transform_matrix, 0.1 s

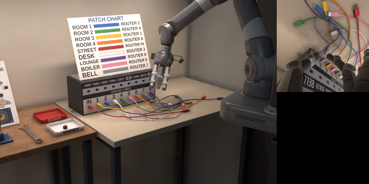R 610 -74 108, 11 11 -99, -52 85 4, 24, tips 0 -25 176, 30 125 157, 0 22 178, -30 125 157. Base. Camera -402 1374 604, 59 -75 -29, -78 -62 0
matrix: -0.846 -0.521 0.111 0.610 -0.511 0.853 0.110 -0.074 -0.152 0.036 -0.988 0.108; gripper: 0.024; thumb: 0.000 -0.025 0.176; index: 0.030 0.125 0.157; middle: 0.000 0.022 0.178; ring: -0.030 0.125 0.157
base: 0.000 0.000 0.000

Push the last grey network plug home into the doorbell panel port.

matrix: -0.776 -0.624 0.089 0.604 -0.614 0.780 0.118 -0.075 -0.143 0.037 -0.989 0.101; index: 0.030 0.124 0.157
